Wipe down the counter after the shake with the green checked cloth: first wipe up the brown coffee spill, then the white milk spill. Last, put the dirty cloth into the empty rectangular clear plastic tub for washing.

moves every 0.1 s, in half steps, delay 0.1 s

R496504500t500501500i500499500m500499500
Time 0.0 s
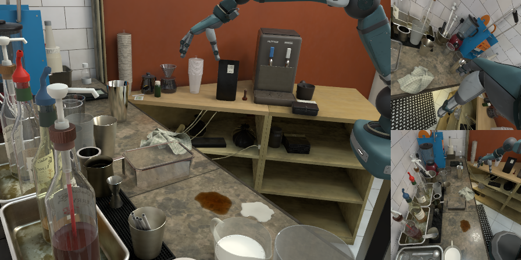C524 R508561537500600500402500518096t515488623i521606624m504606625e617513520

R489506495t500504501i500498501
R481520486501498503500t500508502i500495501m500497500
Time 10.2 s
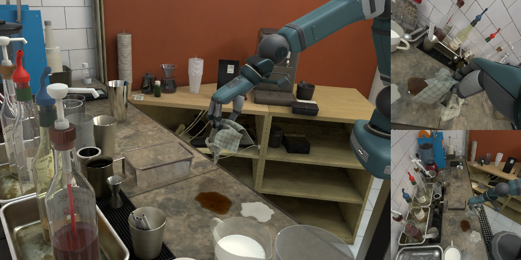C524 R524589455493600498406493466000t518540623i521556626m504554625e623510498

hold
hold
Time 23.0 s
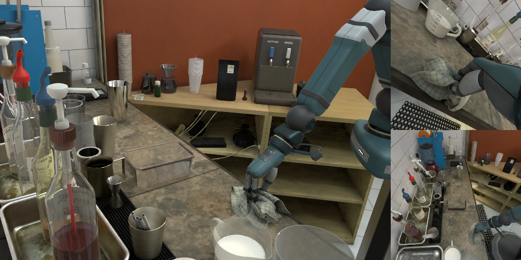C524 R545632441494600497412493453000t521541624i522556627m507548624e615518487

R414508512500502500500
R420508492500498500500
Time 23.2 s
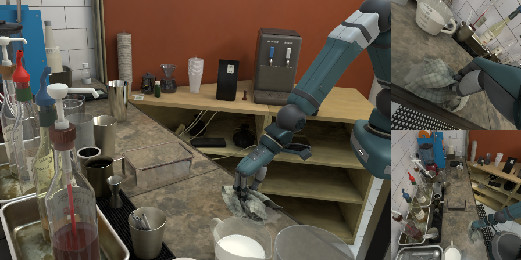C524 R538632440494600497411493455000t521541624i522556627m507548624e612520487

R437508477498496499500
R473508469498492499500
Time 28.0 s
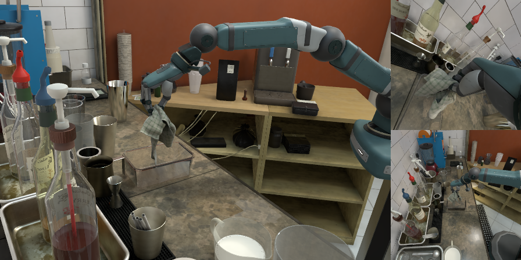C524 R478586469492600499402492480000t521541624i522556627m507548624e589542497

hold
hold
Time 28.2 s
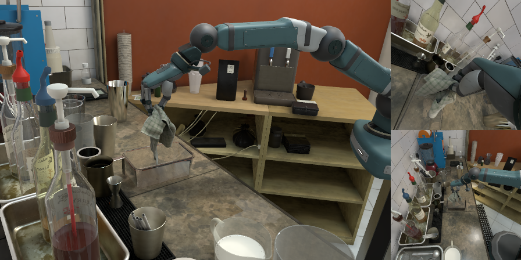C524 R478586469492600499402492480000t521541624i522556627m507548624e589542497

hold
hold
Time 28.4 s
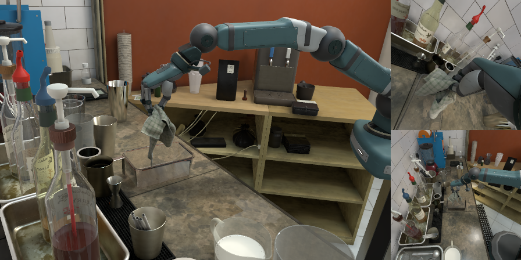C524 R478586469492600499402492480000t521541624i522556627m507548624e589542497

hold
hold
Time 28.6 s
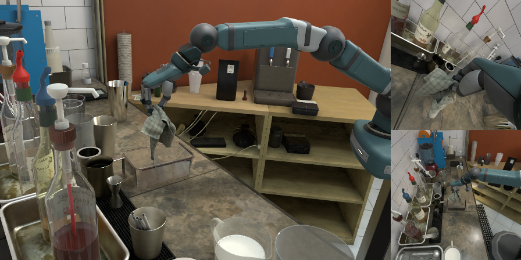C524 R478586469492600499402492480000t521541624i522556627m507548624e589542497

hold
hold
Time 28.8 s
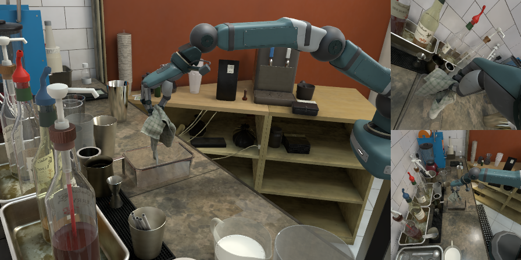C524 R478586469492600499402492480000t521541624i522556627m507548624e589542497

R485504512
R484526514
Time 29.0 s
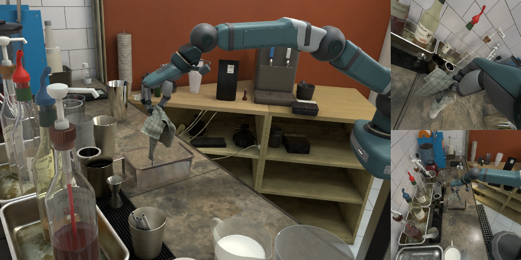C524 R478586469492600499402492480000t521541624i522556627m507548624e589542497

R483550515498500499500
R483570515
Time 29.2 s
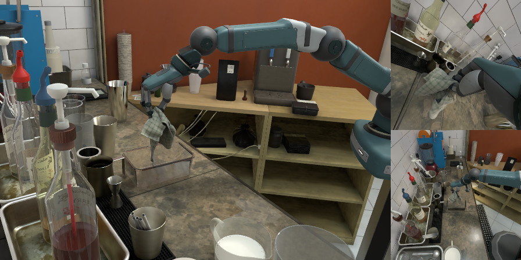C524 R477591469492600499402492481000t521541624i522556627m507548624e589542498

R481578514
R483580513
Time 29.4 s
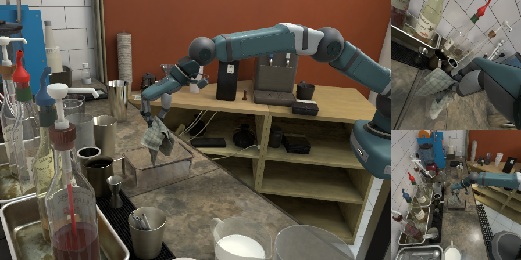C524 R477599470493600499402493481000t521541624i522556627m507548624e588544498

R485578512
R486580510
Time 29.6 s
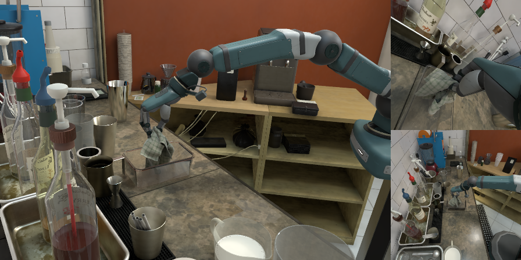C524 R477607470493600499402493481000t521541624i522556627m507548624e587546497

R486576510
R487568509
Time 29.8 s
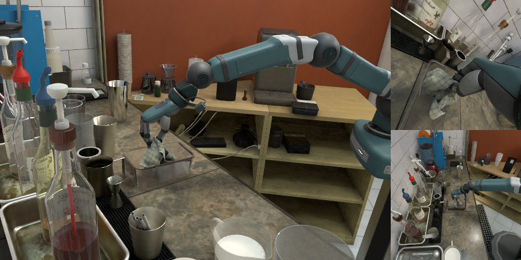C524 R476615470493600499402493481000t521541624i522556627m507548624e586548497

R489558510t500537478i496468484
R488550511t498525488i498479490m497498497
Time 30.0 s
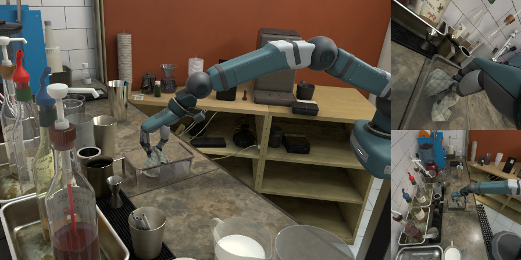C524 R477621470492600499402492481000t521541624i522556627m507548624e585550497

R488544511t495498498i499502498m497515501
R486528510t495478501i500517499m498527502
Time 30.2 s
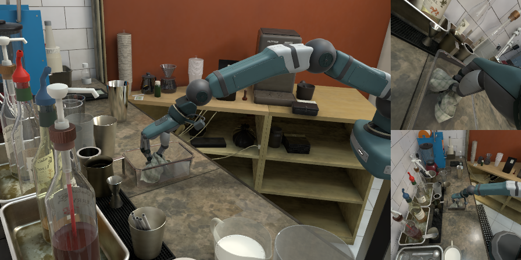C524 R476626470492600499402492481000t519542623i519558627m505550623e584552497

Rt495472501i501519499m499525502
Rt497473501i502520499m499519501
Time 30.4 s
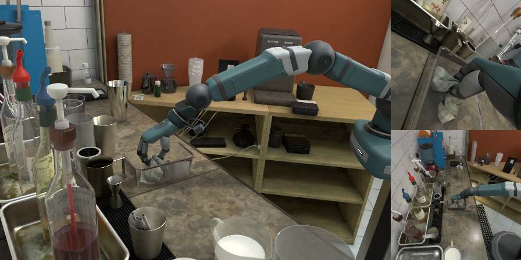C524 R477627470493600499402493481027t516527624i521569626m505570625e584552497

Rt499488500i501509499m500508500
Rt500498500i501502500m500503500
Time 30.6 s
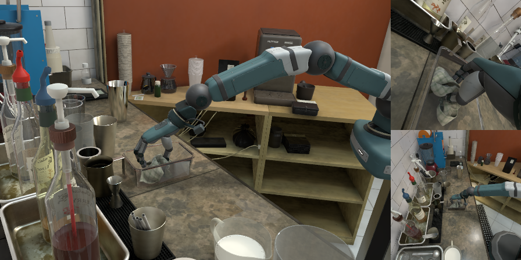C524 R477627470493600499402492481047t515515624i521578625m504577625e584552497

Ri500499500
R486502510
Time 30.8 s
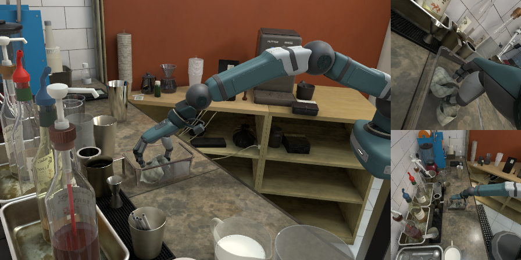C524 R476627470493600499402492481046t515516624i521577625m504577625e584552497

R484504514
R484504514
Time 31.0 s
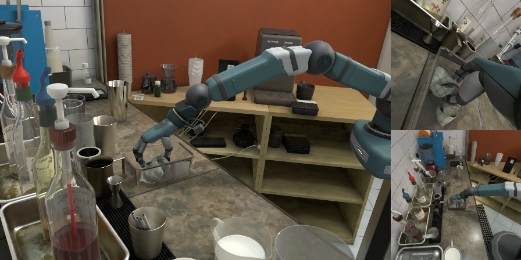C524 R476627470492600499402492481045t515517624i521577625m504577625e583553497

hold
hold
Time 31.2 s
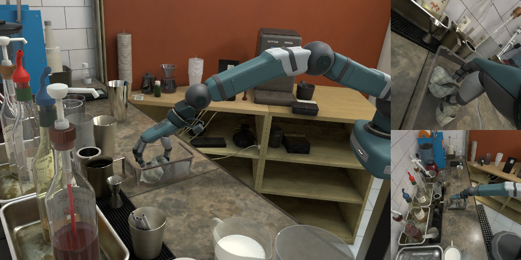C524 R476627470492600499402492481045t515517624i521577625m504577625e583553497

R486482510
R486460510
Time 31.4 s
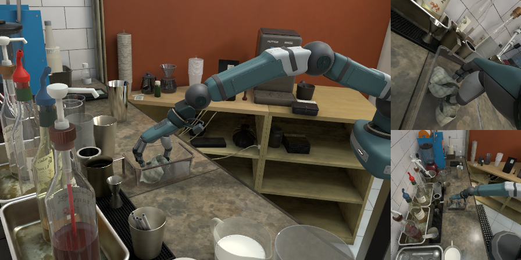C524 R476626470492600499402492481045t515517624i521577625m504577625e584552497

R487444509
R489440510t500499500i500502500m500501500
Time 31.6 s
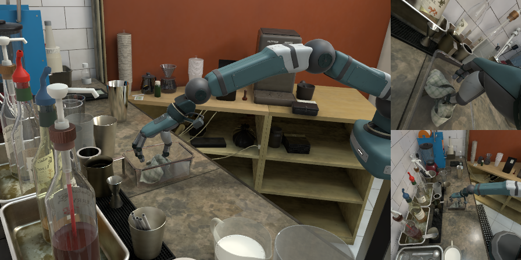C524 R476620470492600499402492481045t515517624i521577625m504577625e585550497

R487432509
R488426511t500496500i500504500m500504500
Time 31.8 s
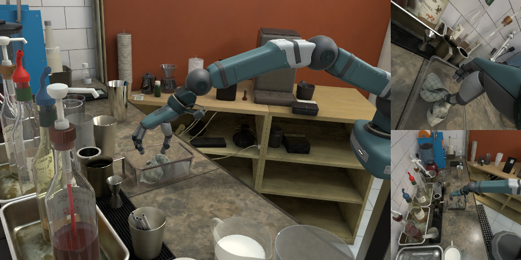C524 R476613470492600499402492481047t515516624i521578625m504578625e586548498

R491412511
R499404513t500494500i500505500m500505500
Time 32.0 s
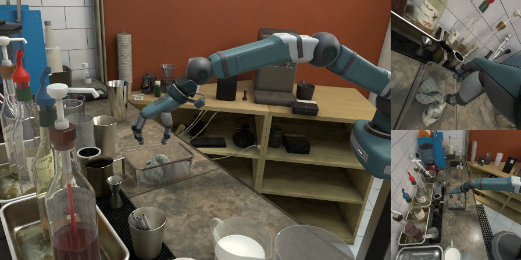C524 R476604470492600499402492481051t515514624i521580625m504580625e587545498

R518408516t500495500i500504500m500504500
R540420523t500495500i500505500m500505500
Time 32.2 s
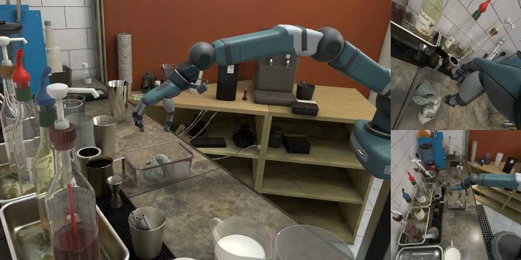C524 R479594471492600499402492481057t515511624i521583625m504583625e590540498

R562436530499500497500t500495500i500505500m500505500
R571452533t500495500i500505500m500505500
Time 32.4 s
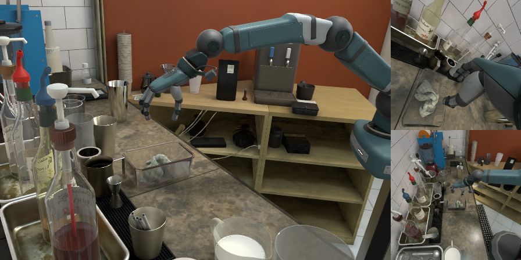C524 R486587473492600499402492481062t515508624i521585625m504586625e597530500

R562466530i500504500m500504500
R543478525
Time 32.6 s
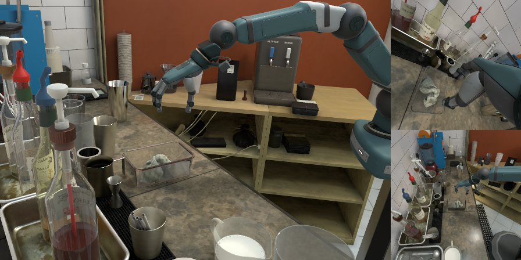C524 R494583474492600499402492482068t515506624i521588625m504588625e604523501

R517490518
R499498513
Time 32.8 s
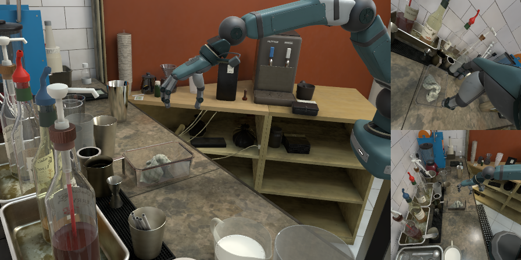C524 R497581475493600499402493482069t515505624i521589625m504589625e607520502

hold
R490502512
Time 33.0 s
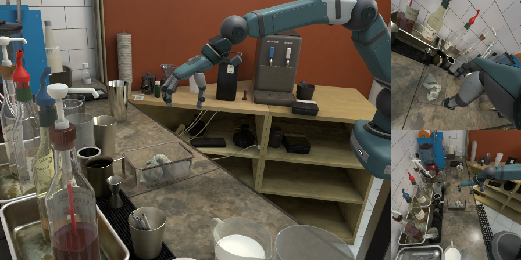C524 R497581475493600499402493482069t515505624i521589625m504589625e607520502

hold
hold
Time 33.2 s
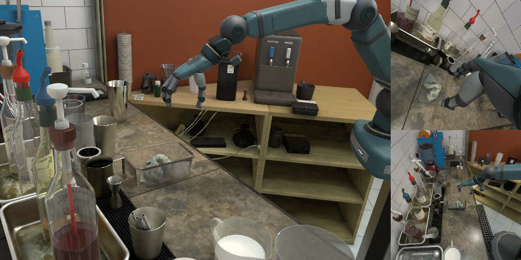C524 R497581475493600499402493482069t515505624i521589625m504589625e607520502

R491502514
R493500515
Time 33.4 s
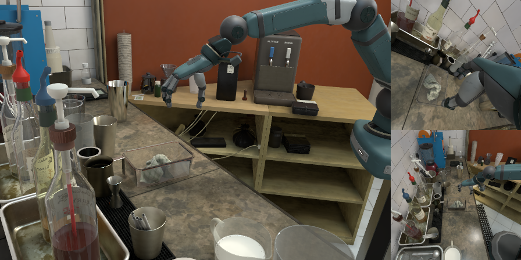C524 R497581475493600499402493482069t515505624i521589625m504589625e607520502

R493500515
hold
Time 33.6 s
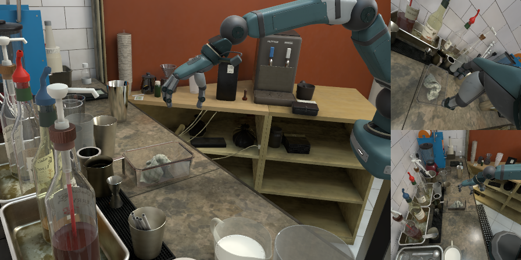C524 R498581476493600499402493482069t515505624i521589625m504589625e607520502

hold
hold
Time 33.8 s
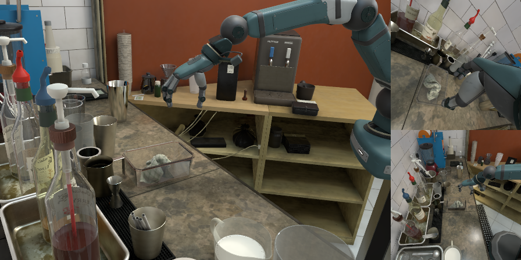C524 R498581476493600499402493482069t515505624i521589625m504589625e607520502

hold
hold
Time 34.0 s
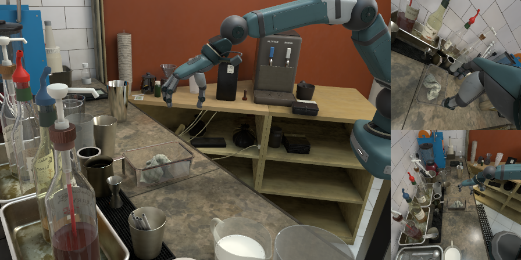C524 R498581476493600499402493482069t515505624i521589625m504589625e607520502

hold
hold
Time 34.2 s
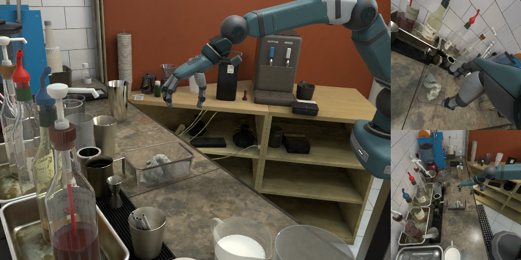C524 R498581476493600499402493482069t515505624i521589625m504589625e607520502

hold
hold
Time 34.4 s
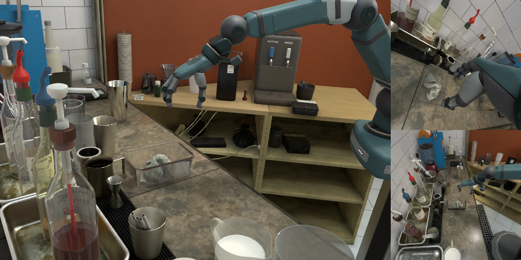C524 R498581476493600499402493482069t515505624i521589625m504589625e607520502

hold
hold
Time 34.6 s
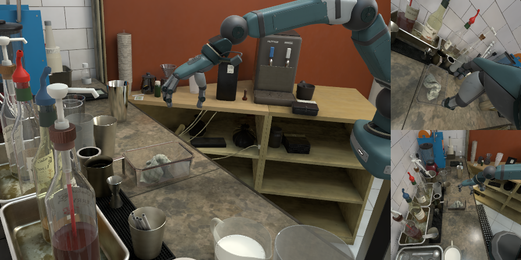C524 R498581476493600499402493482069t515505624i521589625m504589625e607520502

hold
hold
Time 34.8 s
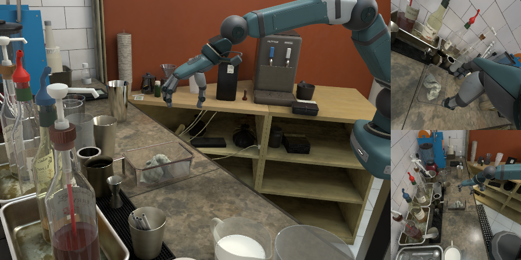C524 R498581476493600499402493482069t515505624i521589625m504589625e607520502

hold
hold
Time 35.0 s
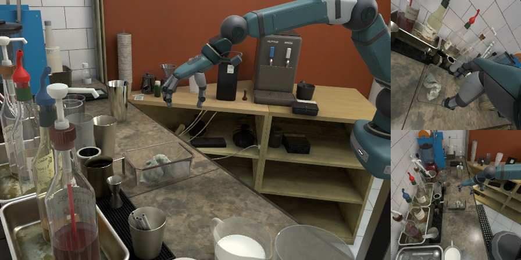C524 R498581476493600499402493482069t515505624i521589625m504589625e607520502

done
